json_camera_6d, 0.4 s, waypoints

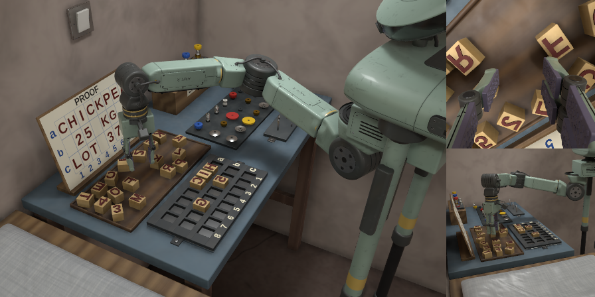R -228 30 1293, -1 82 57, -92 21 -32, 46. Base. Camera 852, 2 -82 -58
{"arm": {"position": [-0.228, 0.030, 1.293], "rotation": [0.383, 0.534, -0.753, -0.924, 0.212, -0.319], "gripper": 0.046}, "base": [0.000, 0.000, 0.000]}

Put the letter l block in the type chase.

{"arm": {"position": [-0.283, 0.013, 1.329], "rotation": [0.172, 0.575, -0.800, -0.985, 0.085, -0.151], "gripper": 0.046}, "base": [0.000, 0.000, 0.000]}
